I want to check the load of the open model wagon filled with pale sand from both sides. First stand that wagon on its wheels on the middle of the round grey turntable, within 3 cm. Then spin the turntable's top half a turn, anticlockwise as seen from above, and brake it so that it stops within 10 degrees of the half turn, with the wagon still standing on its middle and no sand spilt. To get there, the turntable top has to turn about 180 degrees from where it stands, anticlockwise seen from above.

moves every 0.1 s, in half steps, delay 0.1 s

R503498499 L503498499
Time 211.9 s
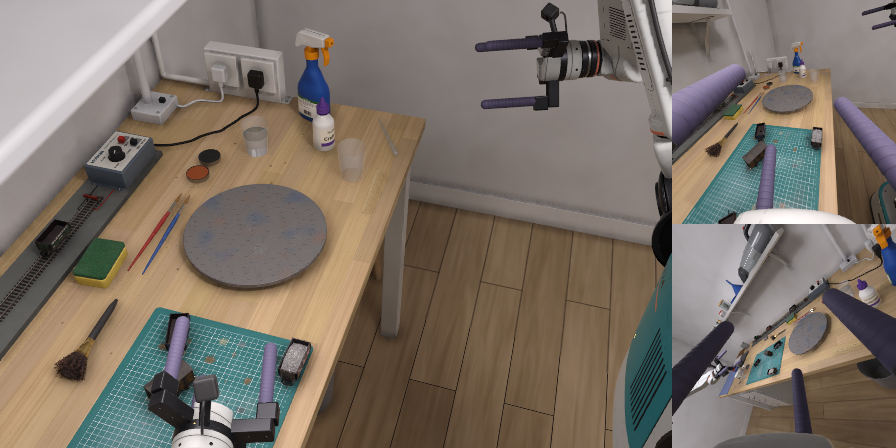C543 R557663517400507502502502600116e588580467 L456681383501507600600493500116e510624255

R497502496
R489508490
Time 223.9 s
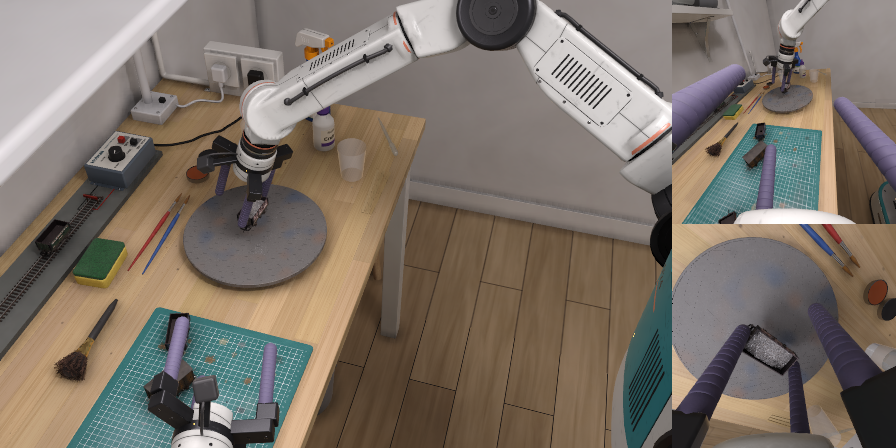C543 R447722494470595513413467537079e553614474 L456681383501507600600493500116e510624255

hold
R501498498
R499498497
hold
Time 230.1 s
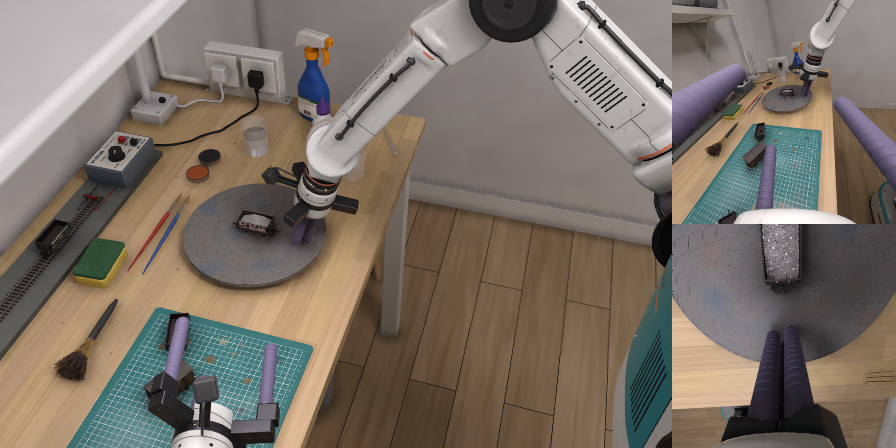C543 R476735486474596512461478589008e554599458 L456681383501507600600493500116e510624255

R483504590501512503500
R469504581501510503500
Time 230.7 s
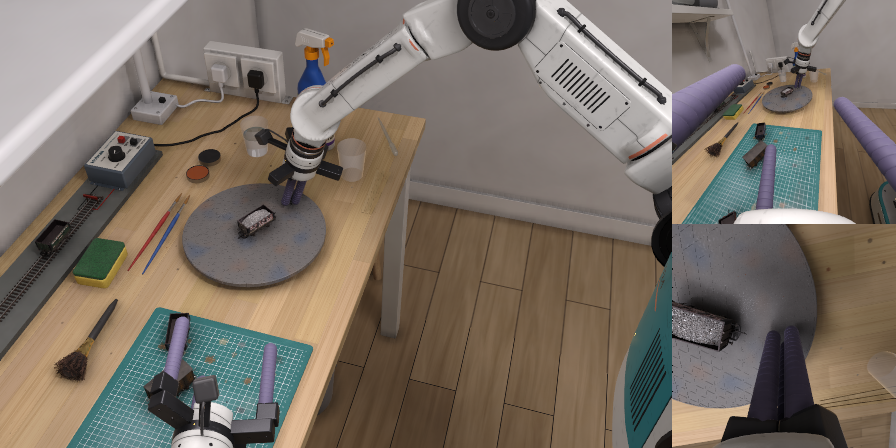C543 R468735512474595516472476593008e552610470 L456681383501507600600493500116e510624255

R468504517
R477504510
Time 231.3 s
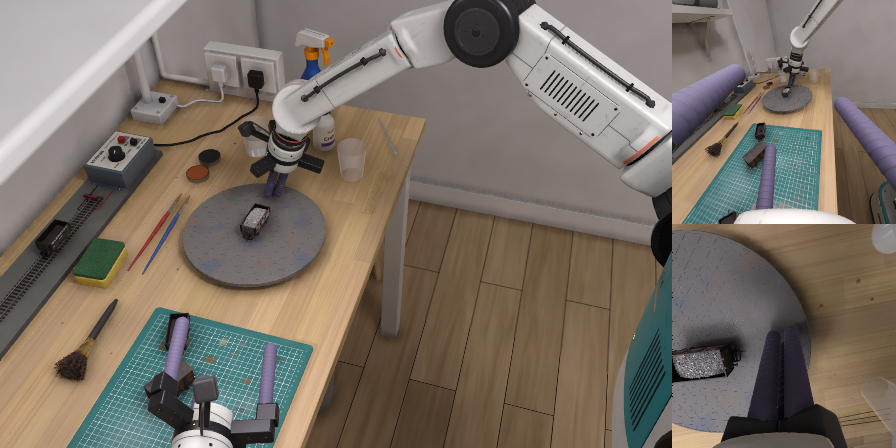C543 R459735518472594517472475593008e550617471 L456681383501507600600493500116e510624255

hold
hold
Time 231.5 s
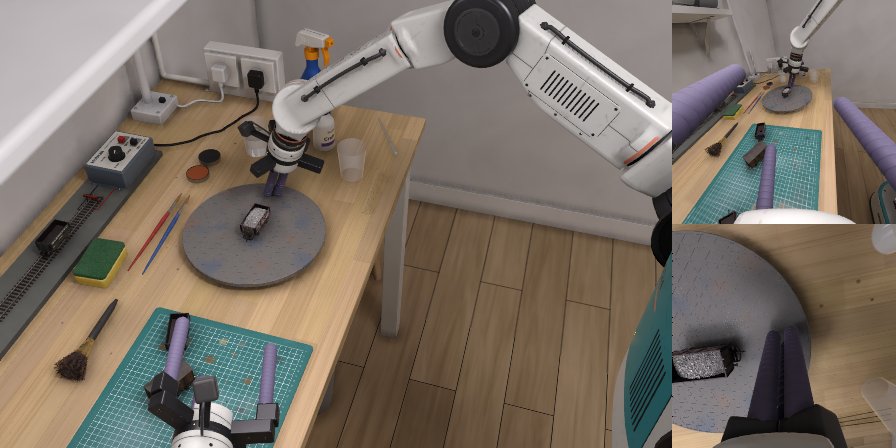C543 R459735518472594517472475593008e550617472 L456681383501507600600493500116e510624255

hold
hold
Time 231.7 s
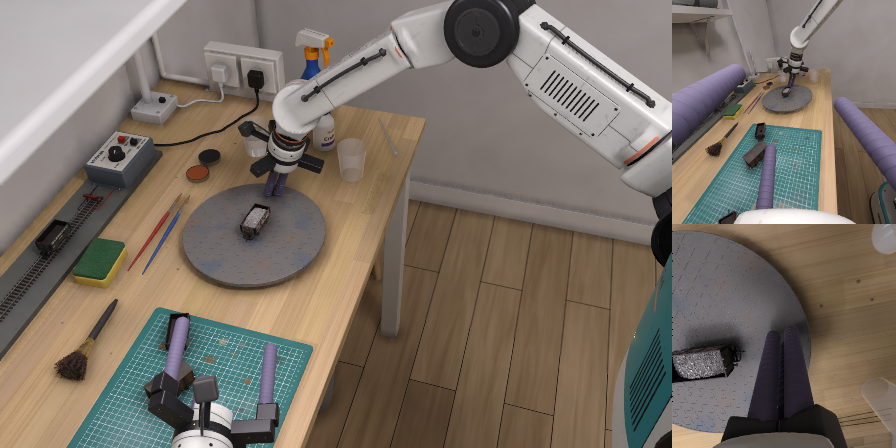C543 R459735518472594517472475593008e550617472 L456681383501507600600493500116e510624255

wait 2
R501496498
R501486498
R502466496
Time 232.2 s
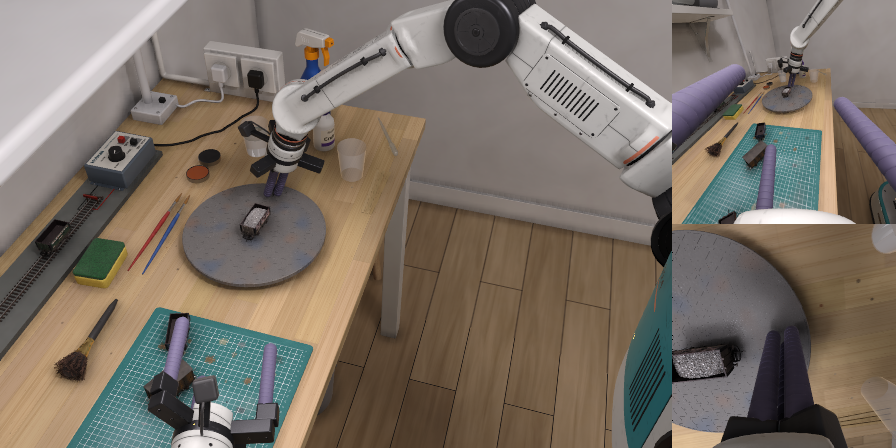C543 R459734518472594517472475593008e550616471 L456681383501507600600493500116e510624255

R507446495502500501534e514474498
R515430492
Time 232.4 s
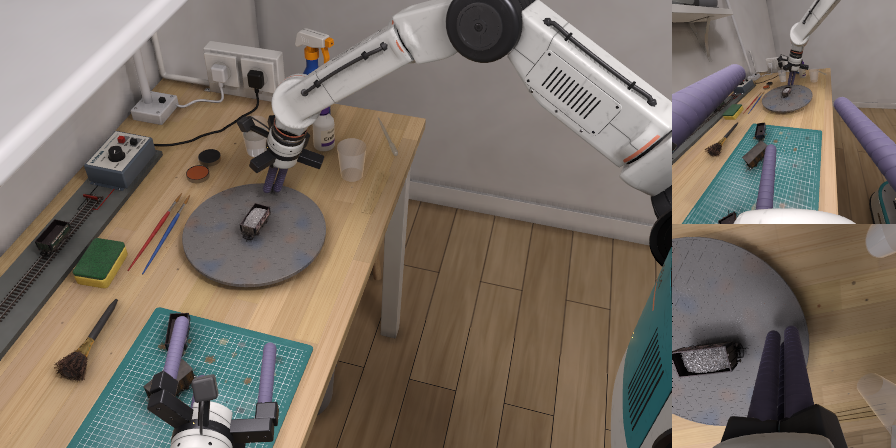C543 R460730517472594517472475593008e551614471 L456681383501507600600493500116e510624255

R526420484500500500540
R541420474498500499540
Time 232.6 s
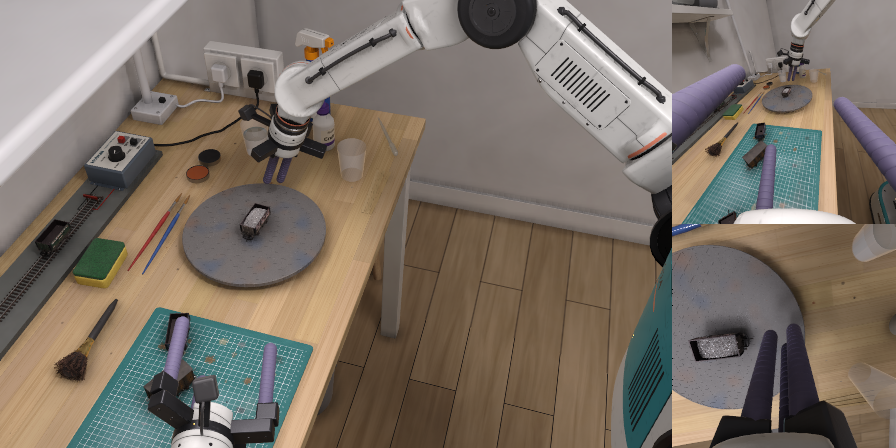C543 R461722516471594518472474593027e554609471 L456681383501507600600493500116e510624255

R559430465498500499540
R566442460500500500540
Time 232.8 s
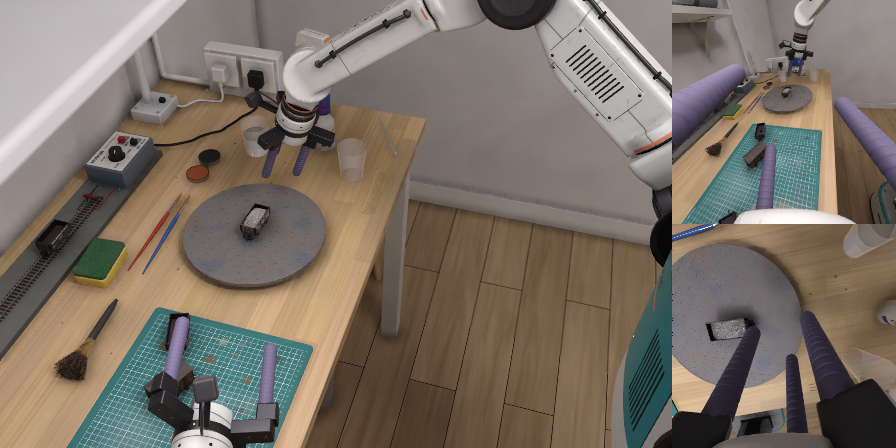C543 R466714513471594518473474593061e559601468 L456681383501507600600493500116e510624255

R569454459501500498540
R559466465499500497520e539456482
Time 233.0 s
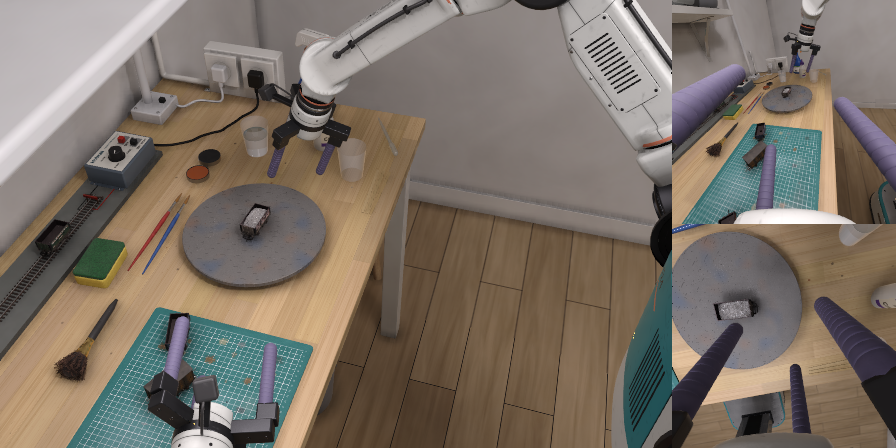C543 R474708509471594518473474593101e565592465 L456681383501507600600493500116e510624255

R545476474e531472491
R532486483
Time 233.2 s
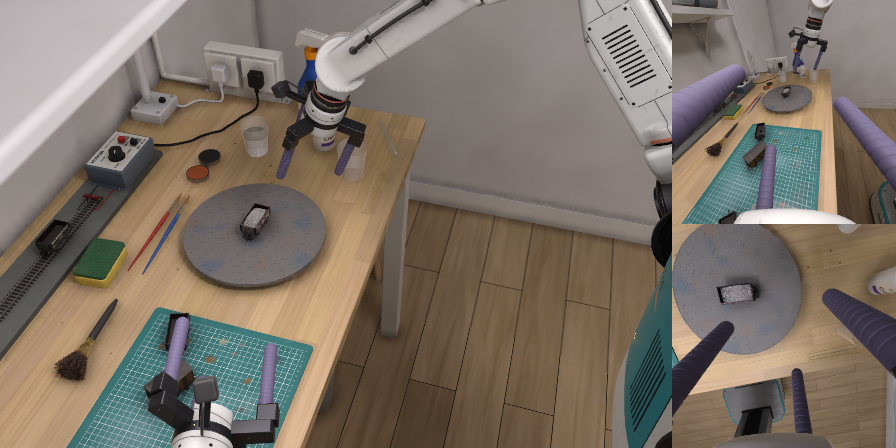C543 R480704505471594518473474593115e570586462 L456681382501507600600493500116e510624255

R519490490
hold
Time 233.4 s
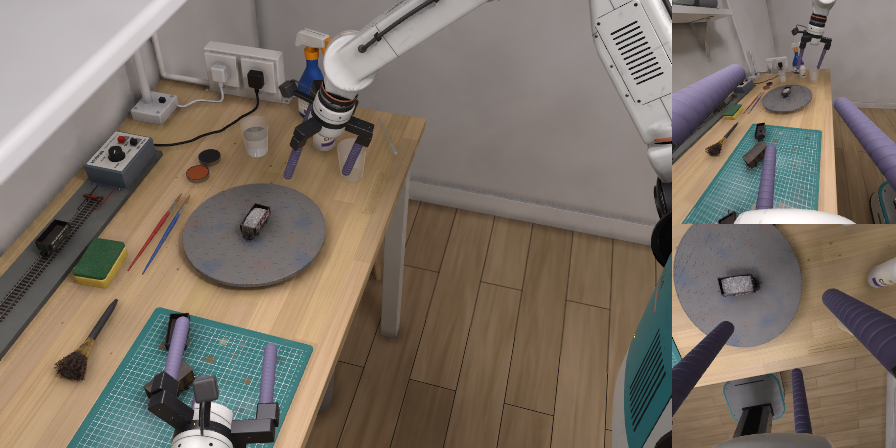C543 R482703504471594518473474593115e573584461 L456681383501507600600493500116e510624255

R504498497
hold
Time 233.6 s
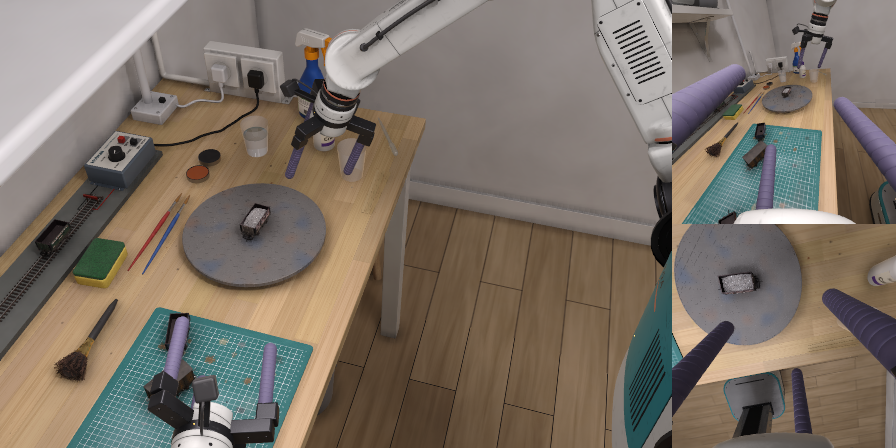C543 R483703503472594518473474593115e573583460 L456681383501507600600493500116e510624255

hold
hold
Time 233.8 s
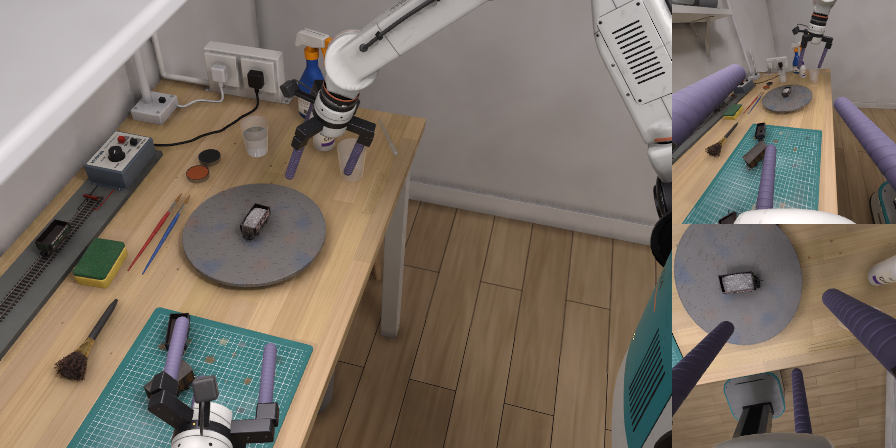C543 R483703503472594518473475593115e573583460 L456681383501507600600493500116e510624255

hold
hold
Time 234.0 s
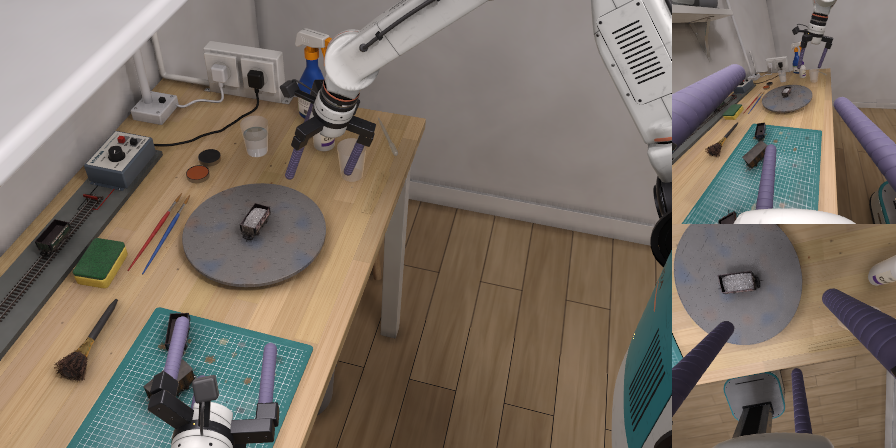C543 R483703503472594517473475593115e573583460 L456681383501507600600493500116e510624255

hold
hold
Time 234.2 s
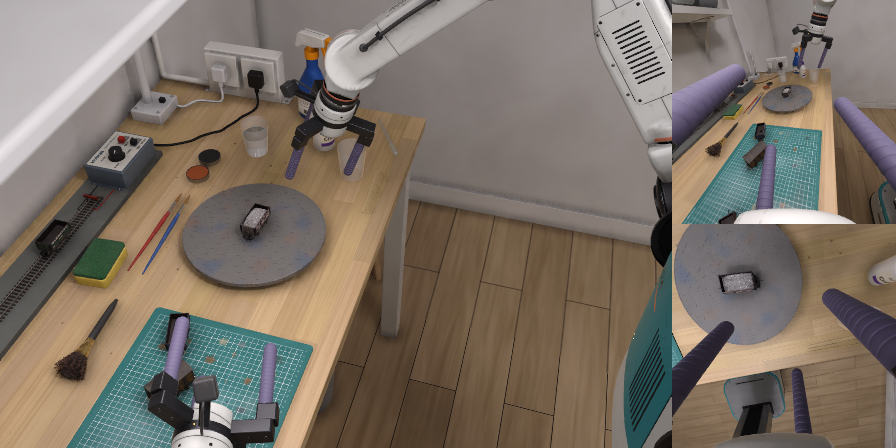C543 R483703503472594517472475593115e573583460 L456681383501507600600493500116e510624255

hold
hold
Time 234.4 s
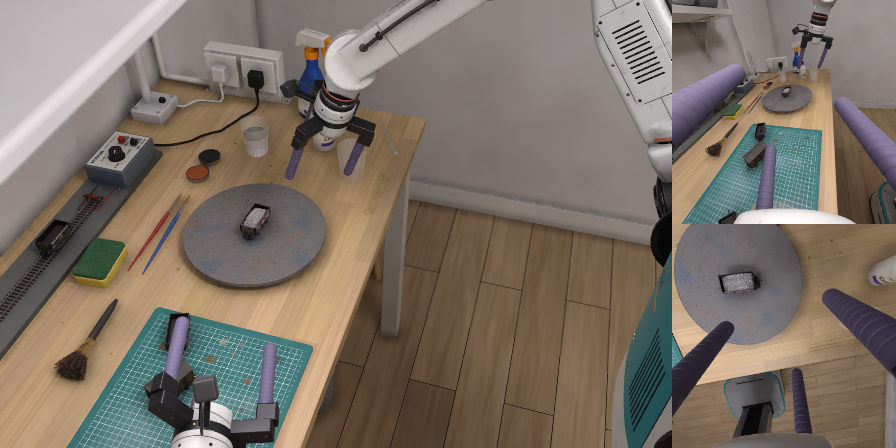C543 R483703503472594517472475593115e573583460 L456681383501507600600493500116e510624255

done
